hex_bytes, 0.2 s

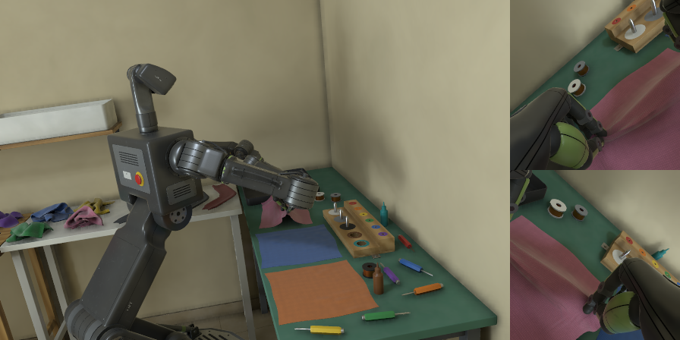R 36 602 1474, 2 100 5, 97 -3 26, 0, tips 11 54 117, 20 41 122, 4 61 123, -12 53 119, -27 50 109. L 15 601 1647, 3 100 -6, -100 3 2, 0, tips 14 -40 121, 22 -49 125, 4 -55 121, -12 -43 119, -28 -49 110. Base. Camera 663, -4 29 96, 99 12 0

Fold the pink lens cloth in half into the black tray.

80082D6EE77D7E47FAFFF80080080080080080080080080080080080080080080080B7E46F28627E2805FFF80080080080080080080080080080C810804800800800800800800
